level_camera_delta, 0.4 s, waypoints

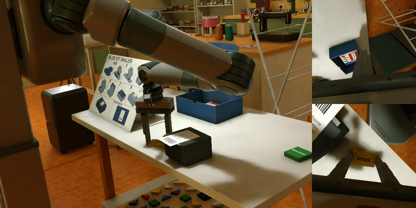R -38 501 1177, 1 100 4, -94 0 35, 69. L 110 308 1715, 50 81 -30, 78 -27 56, 0. Base. Camera 516, -3 29 96, 100 10 0

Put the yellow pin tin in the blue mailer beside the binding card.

R528458526500508500496 L500500500500500500502 B500500500
